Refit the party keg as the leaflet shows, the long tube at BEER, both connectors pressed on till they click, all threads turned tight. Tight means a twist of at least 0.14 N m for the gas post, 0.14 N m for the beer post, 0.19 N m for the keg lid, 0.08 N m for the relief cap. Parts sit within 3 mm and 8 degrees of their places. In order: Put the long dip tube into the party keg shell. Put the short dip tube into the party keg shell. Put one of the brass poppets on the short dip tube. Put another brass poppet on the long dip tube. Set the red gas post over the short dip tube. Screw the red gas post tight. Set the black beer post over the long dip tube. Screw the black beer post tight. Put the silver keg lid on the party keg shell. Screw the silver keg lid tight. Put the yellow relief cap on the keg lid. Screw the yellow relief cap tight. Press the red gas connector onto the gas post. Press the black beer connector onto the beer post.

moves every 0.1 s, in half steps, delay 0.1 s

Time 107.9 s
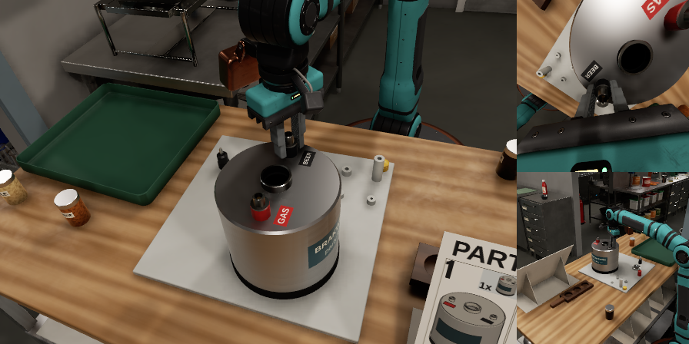C544 R504610375500600500413500450027

R501498502500612500500
R501498502500582500511
R501498502500546500500
hold
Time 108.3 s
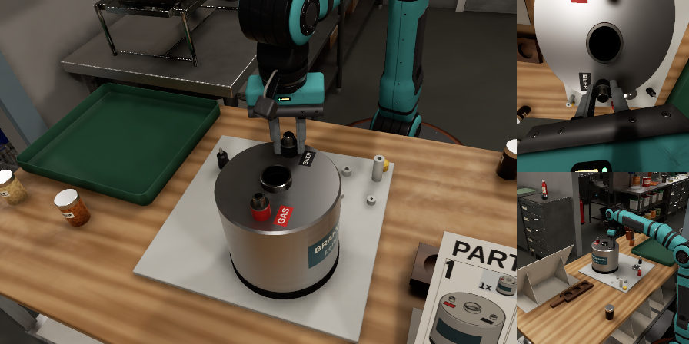C544 R504610375500600500401500516027

hold
R500498500500496500500
R500498500500470500500
R501498502500440500500
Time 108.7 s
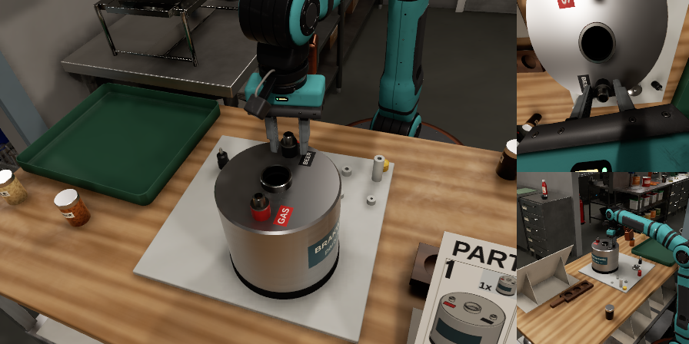C544 R504610375500600500403500524038

R501498502500406500500
R501496502500382500500
R501496502500366500500
R502498501500362500500
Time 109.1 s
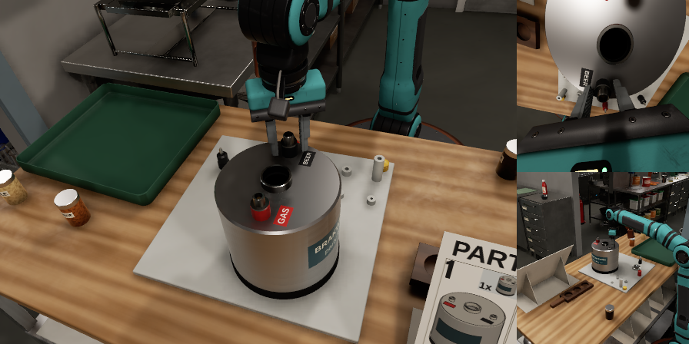C544 R504610375500600500404500471038

R501498502499360502500
R502498501499360502500
R501498502499360502500
R501498502500360500500
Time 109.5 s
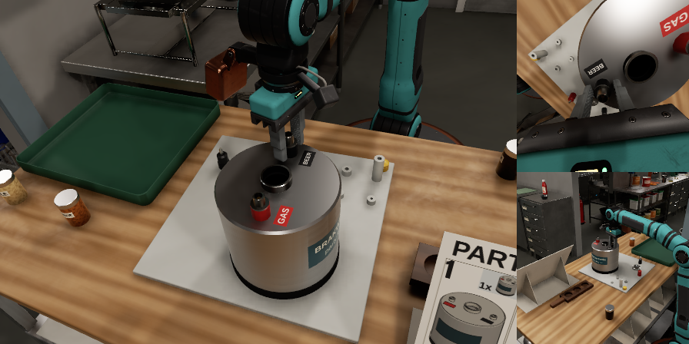C544 R504610375500600500454500411038

R501498502500360500500
R501498502500360500500
R501498502500360500500
R501498502498360499500
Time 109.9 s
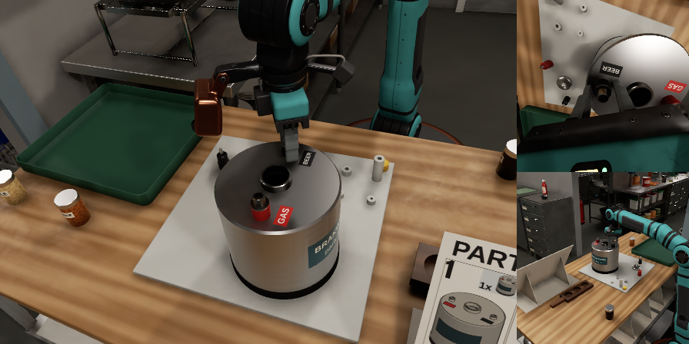C544 R504610375500600500522500402038

R499496502498360499500
R499496502498360499500
R500496500500360500500
R502498501500360500500
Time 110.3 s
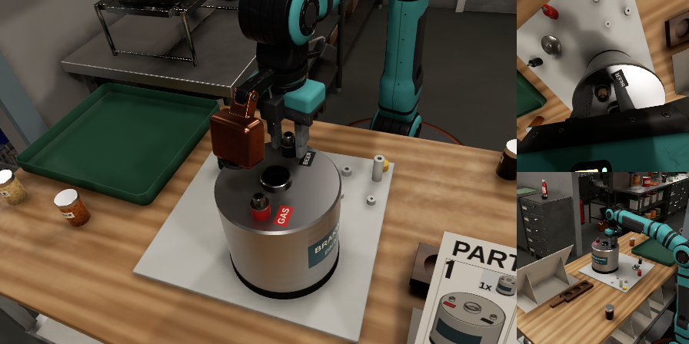C544 R504610375500600500585500448038

R502498501500360500500
R501498502500360500500
R501498502500360500500
R501498502500360500500
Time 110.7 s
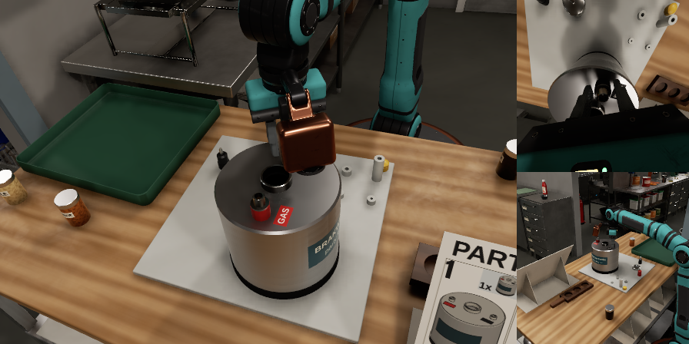C544 R504610375500600500597500525038

R501498502500360500500
R501498502500364500500
R499498502500388500500
R499498502500418500500
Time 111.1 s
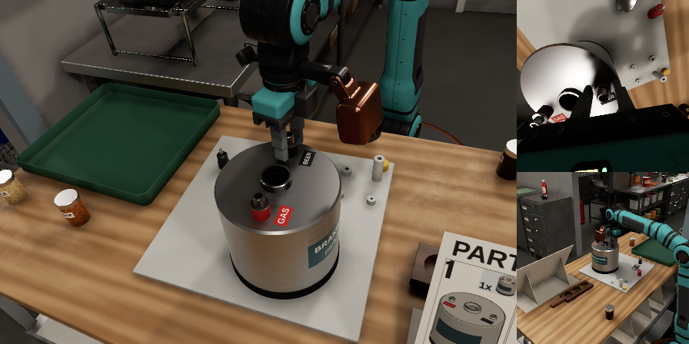C544 R504610375499600500549501587038

R499498502500454500500
hold
hold
R502496501502500501462
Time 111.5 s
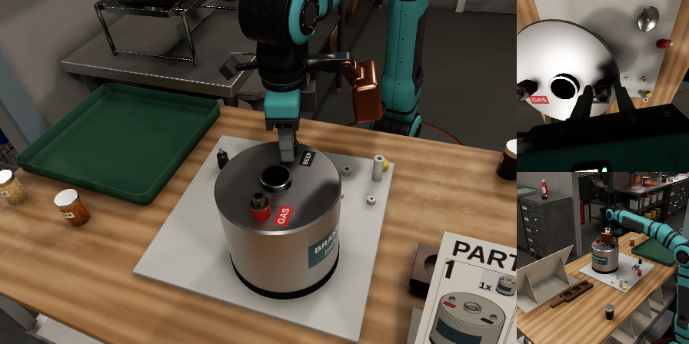C544 R503610375500600499514501599038

hold
hold
hold
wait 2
R502498501500530500500
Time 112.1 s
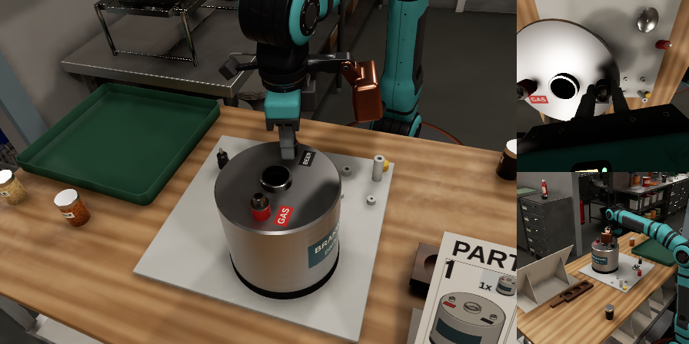C544 R503610375500600500514500599027

R502498501500560500500
R502498501498598499500
R502498501498620499500
R502498501498634499500
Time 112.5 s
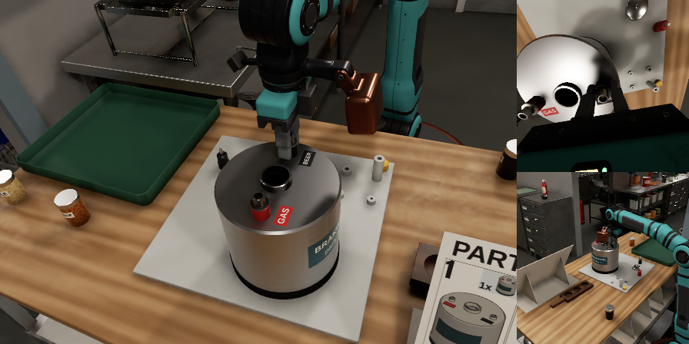C544 R503610375500600500548500588027

R502498501498638499500
R502498501498640499500
R502498501498640499500
R502498501498640499500
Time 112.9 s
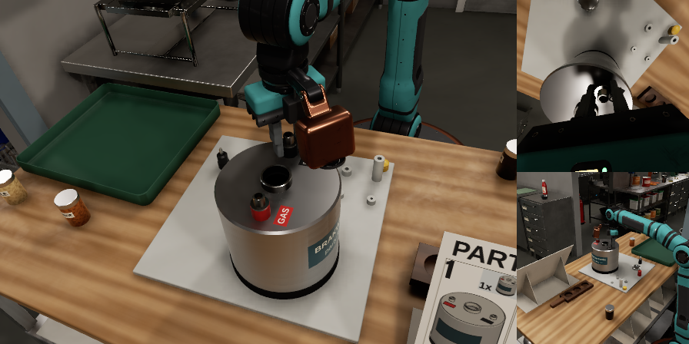C544 R504610375500600500596500528027

R502498501498640499500
R500498500498640499500
R500498500498640499500
R500498500500640500500
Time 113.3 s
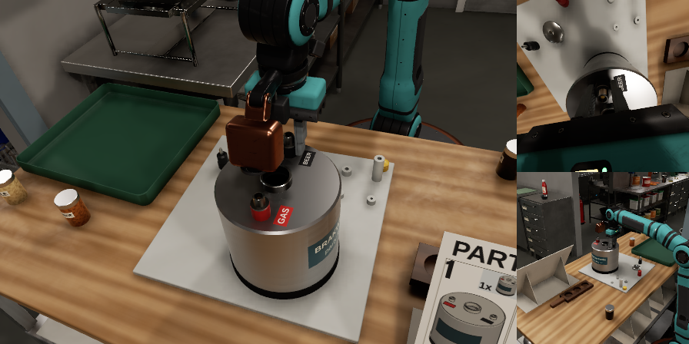C544 R504610375500600500582500442027

R500498500499640502500
R500498500499640502500
R500498500499640502500
R500498500500640500500
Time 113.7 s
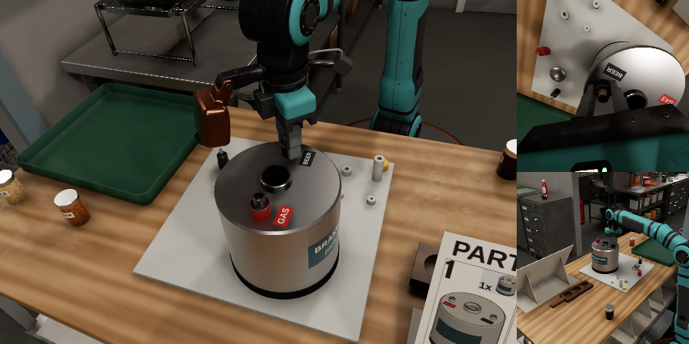C544 R504610375500600500525500403027

R499498502500642500500
R499498502500640500500
R499498502500640500500
R499498502500640500500
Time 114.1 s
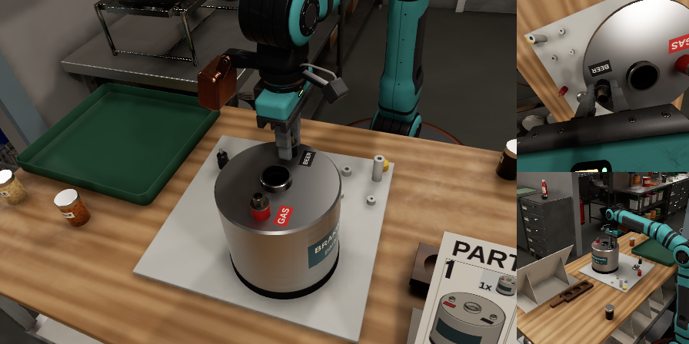C544 R504610375500600500440500420027

R499498502500640500500
R499498502500642500500
R501498502500638500500
R501498502500614500500
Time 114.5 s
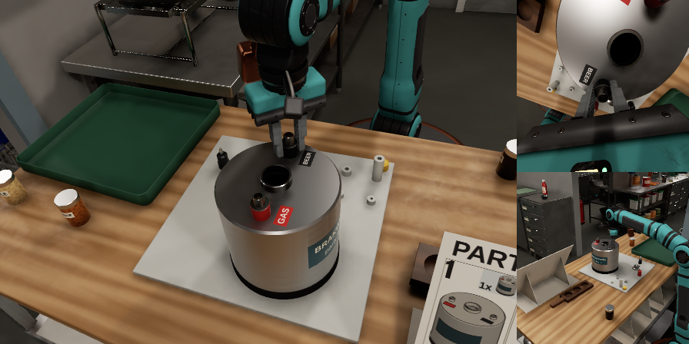C544 R504610375500600500403500477027

R501498502500584500500
R501498502500548500500
hold
hold
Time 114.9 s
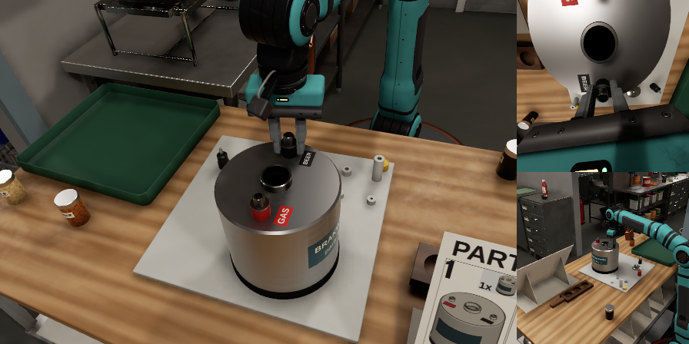C544 R504610375500600500402500522027

hold
hold
R500498500500504500517
hold
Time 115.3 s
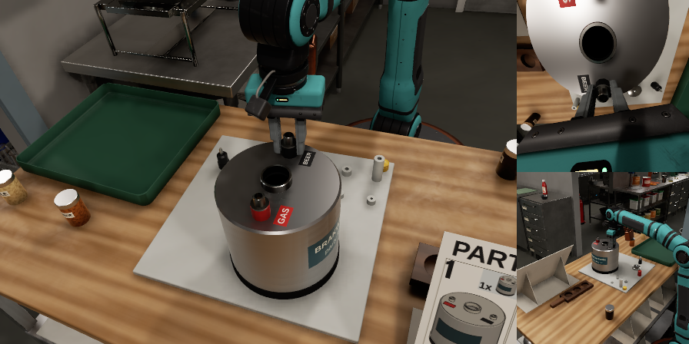C544 R504610375500600500403500523028

hold
R501496502
hold
hold
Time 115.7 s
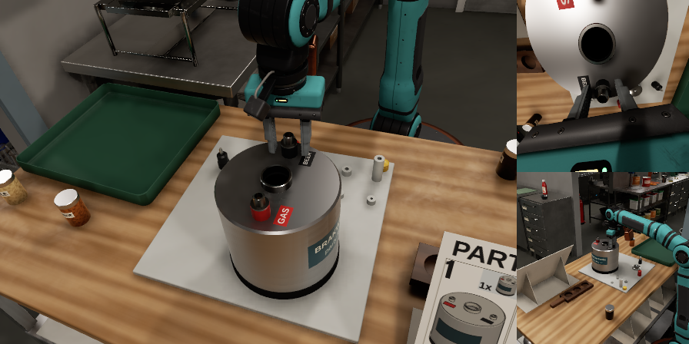C544 R504610375500600500403500525043

R501498502
hold
R501488502
R501476502
R501450502
R501432502500498500500
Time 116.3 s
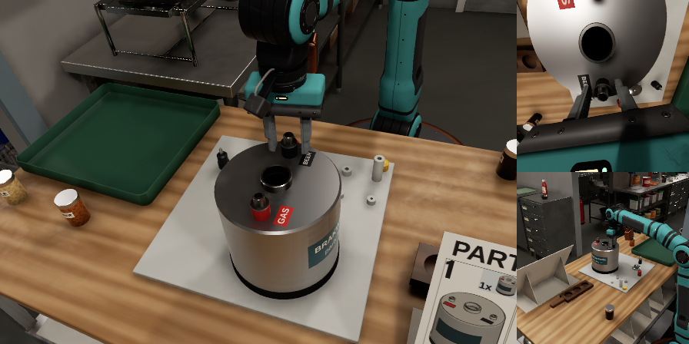C544 R504609375500600500403500525043

R497422510500486500500
R494428519500468500535
R487446536500440500500
R483468551500416500500
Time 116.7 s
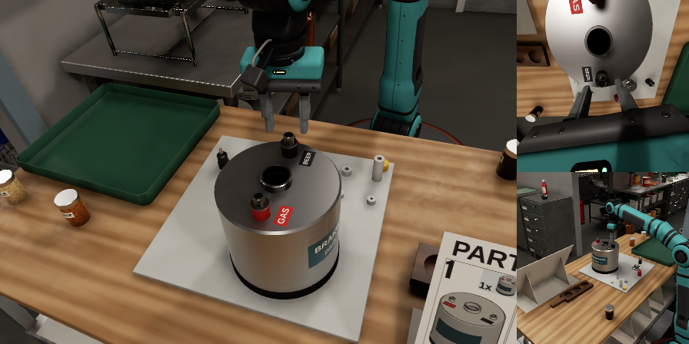C544 R503597377500600500401500515056

R474492565500394500500
R473512571500382500500
R472530575500374500500
R472540575499372502500
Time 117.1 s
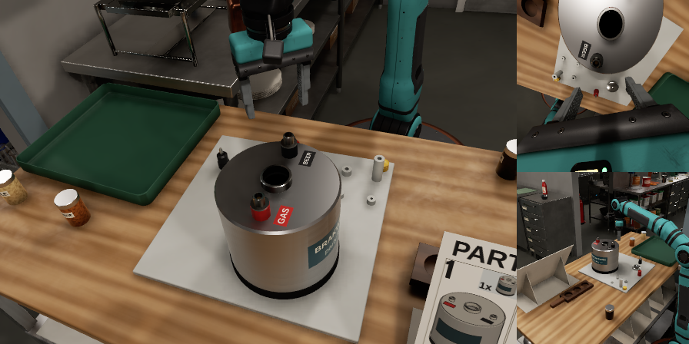C544 R499596387500600500410500457078

R471552577499372502500
R471562577499372502500
R471574577499372502500
R471586577499372502500
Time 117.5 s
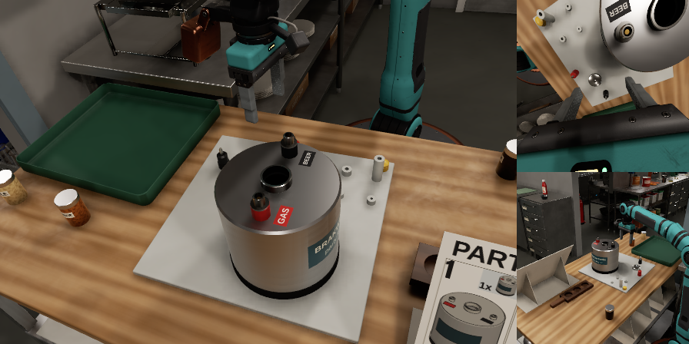C544 R494605399501600500462500408078

R474598576499376502500
R475612572499380502500
R478620562499396502500
R483624551501412502500
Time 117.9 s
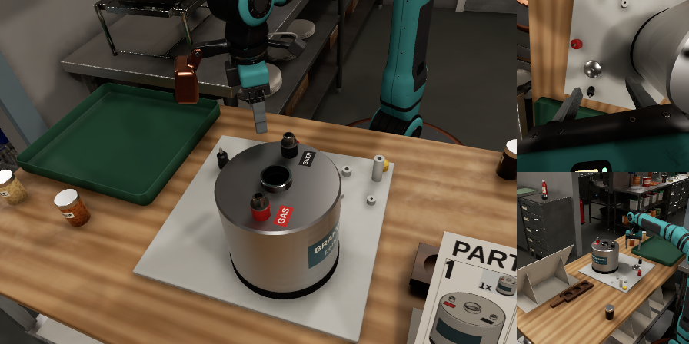C544 R490619409500600499523499403078

R487618538501436502500
R493604525499458502500
R495582515500478500500
R500558508
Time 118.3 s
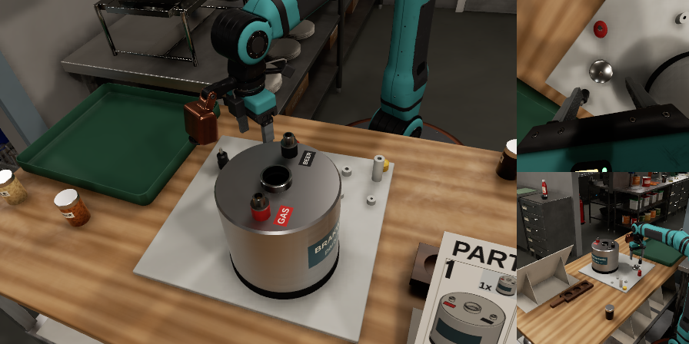C544 R487639416500600500561500421078

R501536502
R502520501
hold
hold
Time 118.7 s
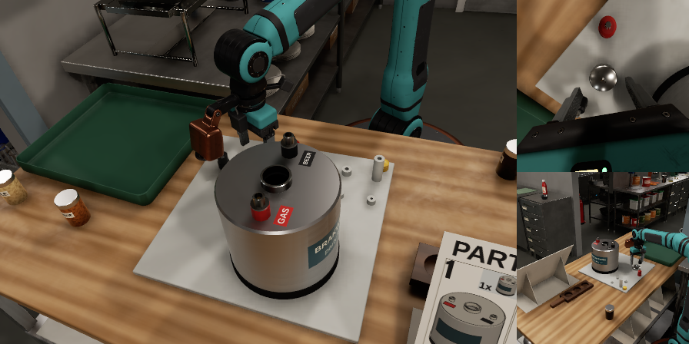C544 R486648417500600500565500424078

hold
R502500501
R502506501
R502516501
R502532501
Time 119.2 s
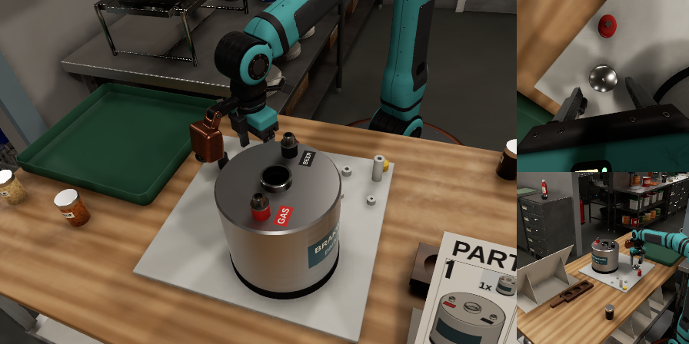C544 R486649417500600500564500424078

R502546501
R502546501
R502538501
R502522501
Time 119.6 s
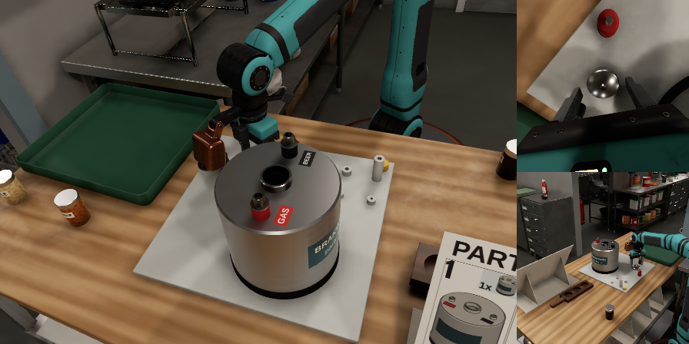C544 R486655417500600500564500424078

hold
R502504501
hold
R502498501500500500460
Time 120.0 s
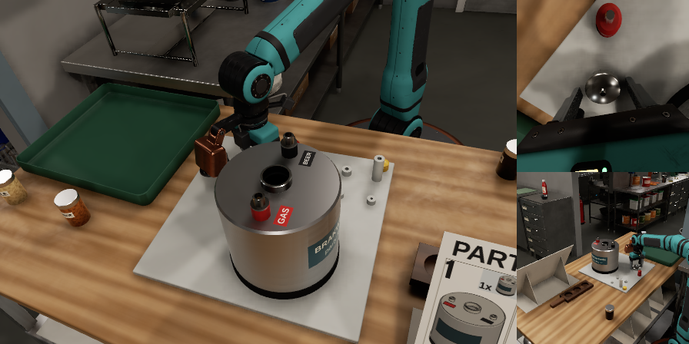C544 R486658417500600500564500424078

R502498501500500500460
R501496502499500502460
R501498502499500502460
R501498502499500502490
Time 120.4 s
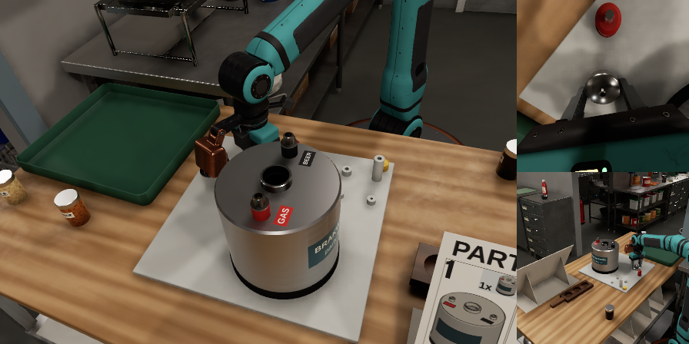C544 R486658417500600500564500424059

R502498501500500500490
R502498501500500500490
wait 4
R502488501
R502474501
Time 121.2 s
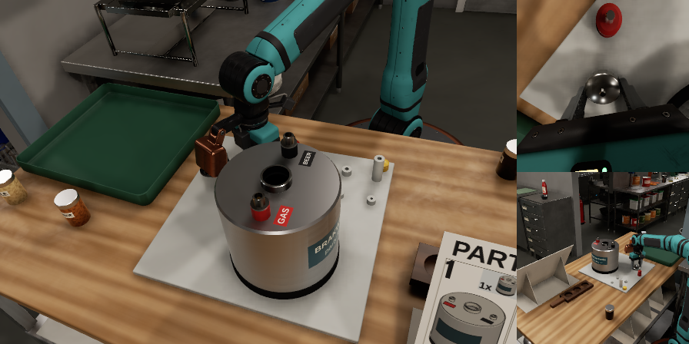C544 R486658417500600500564500423059

R502448501
R502422501500498500500
R504392495500490500500
R504370487500478500500
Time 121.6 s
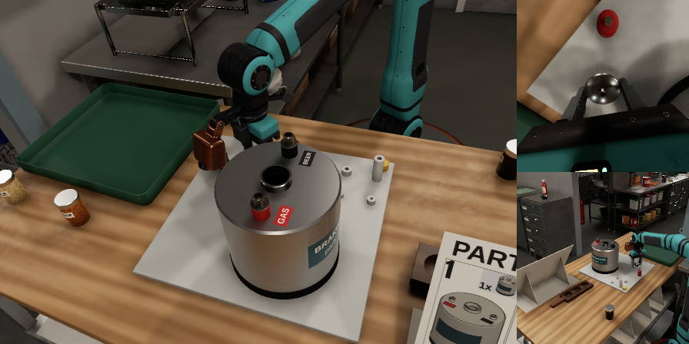C544 R487652417500600500565500424059

R507358475500460500500
R509356463500440500500
R511360449500418500500
R515368436500400500500
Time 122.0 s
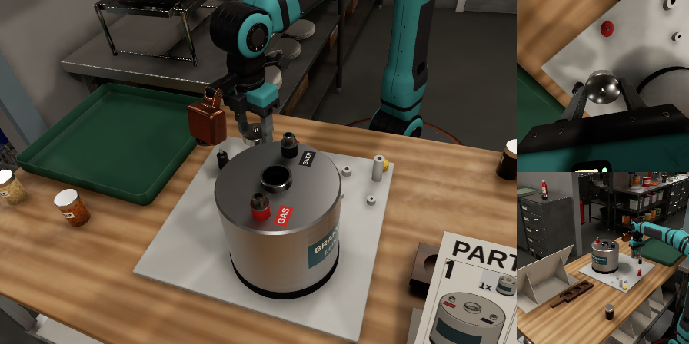C544 R487630413499600500578500437059

R516378423501382498500
R518390418501372498500
R519404414501366498500
R520416412500364500500
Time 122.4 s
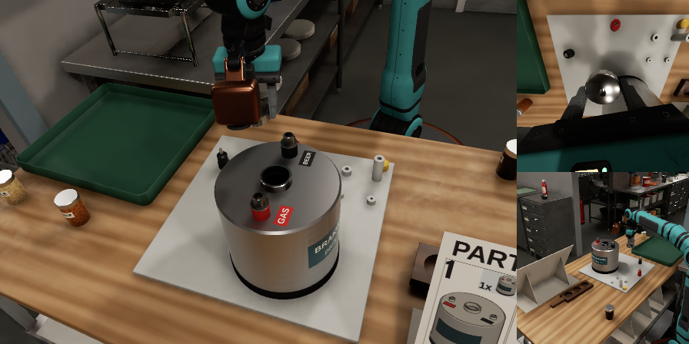C544 R489610402499600500600501495059

R520430412500362500500
R520440412500362500500
R518454411500362500500
R518462411501362498500
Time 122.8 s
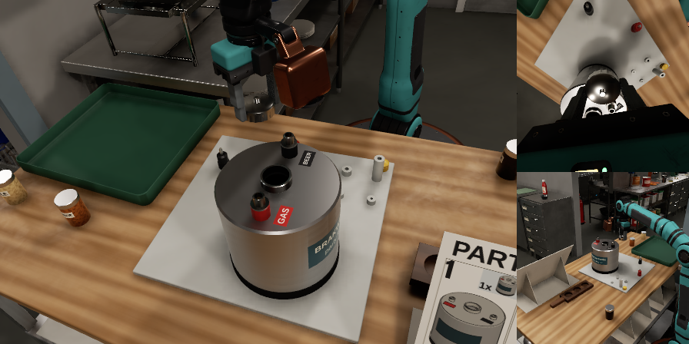C544 R493597385499600500567501574059

R518476411500362500500
R520486412500364500500
R519504416500370500500
R517522422500378500500
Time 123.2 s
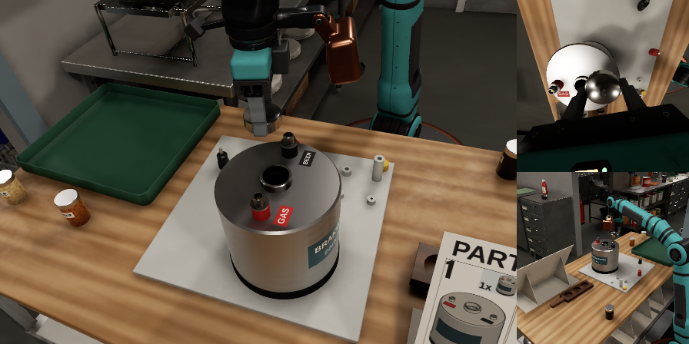C544 R495593371500600500495500600059

R514542437500402500500
R511554455500428500500
R507552475500458500500
R503542488500478500500
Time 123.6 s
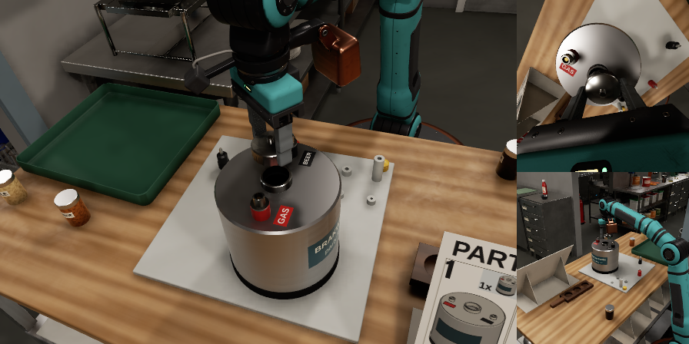C544 R497599361500600500447500585059

R501528498
hold
R501504502
hold
